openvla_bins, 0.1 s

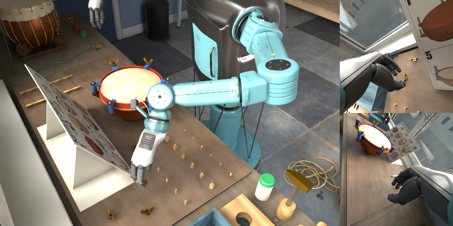R -308 -396 1316, 0 75 66, -25 64 -72, 26, tips 15 26 125, 24 67 126, 6 67 125. L -67 165 811, 0 74 67, 35 -63 69, 27, tips 16 -25 125, 24 -67 125, 6 -68 125. Base. Camera 790, -1 -75 -67

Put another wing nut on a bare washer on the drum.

128 128 128 128 128 128 71 128 128 128 128 128 128 128 128 128 128 143 129 129 116 118 72 128 128 128 128 128 128 128 128 128 128 128 128
